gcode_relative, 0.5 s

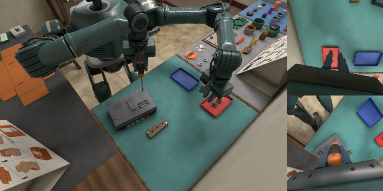R 327 65 212, -1 0 -100, 30 95 0, 31. L 512 285 111, 0 0 -100, -100 -9 0, 18. Base. Camera 756 -77 676, -53 18 -83, 39 92 -5

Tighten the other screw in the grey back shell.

T1 G91 G1 X-1.7 Y-2.0 Z-0.1 A-0.3 B-0.1 C-59.8 S0.5
